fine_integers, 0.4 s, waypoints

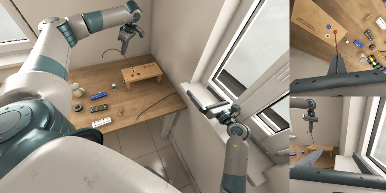R 644 18 999, 61 79 -7, 78 -62 -8, 128. L 641 545 1058, -4 37 -93, -99 -12 0, 4. Camera 119 43 1490, 52 33 -79, 54 -84 0
64435,1842,99910,-17587,-7714,-15703,12800,64133,54510,105799,-21427,18879,4112,361

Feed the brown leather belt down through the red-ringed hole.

64440,1855,99903,-17573,-7709,-15713,12800,64087,54507,105741,-21307,18958,4214,143
